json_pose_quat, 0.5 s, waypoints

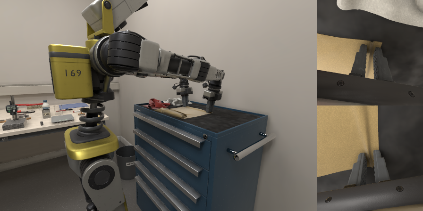R 616 -77 409, 0 17 -98, 100 0 0, 14. L 617 119 409, 1 -17 -98, 100 0 1, 14. Base. Camera -117 -626 614, 55 81 -20, 83 -56 0
{"right": {"position": [0.616, -0.077, 0.409], "rotation": [0.062, -0.704, -0.705, -0.062], "gripper": 0.014}, "left": {"position": [0.617, 0.119, 0.409], "rotation": [0.064, 0.705, 0.704, -0.060], "gripper": 0.014}, "base": [0.000, 0.000, 0.000]}

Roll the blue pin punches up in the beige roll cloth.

{"right": {"position": [0.613, -0.078, 0.407], "rotation": [0.064, -0.703, -0.706, -0.061], "gripper": 0.006}, "left": {"position": [0.614, 0.118, 0.407], "rotation": [0.063, 0.705, 0.704, -0.062], "gripper": 0.005}}
